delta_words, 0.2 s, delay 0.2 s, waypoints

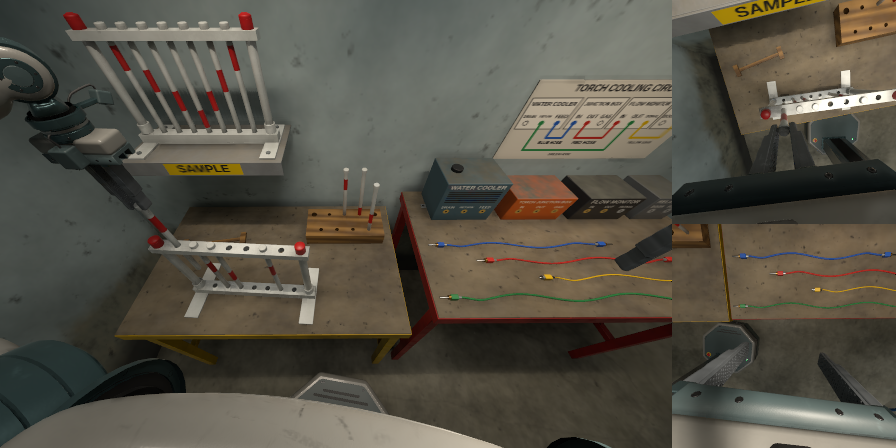R 584 345 195, 0 100 0, 99 0 -15, 128. L -453 359 368, 0 100 -1, 100 0 -5, 20. Base. Camera 827, 0 76 65, 100 0 0

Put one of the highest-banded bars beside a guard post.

R right 0 tipaway 0 L down 103 near 1 tipaway 0 close 20 B500500500
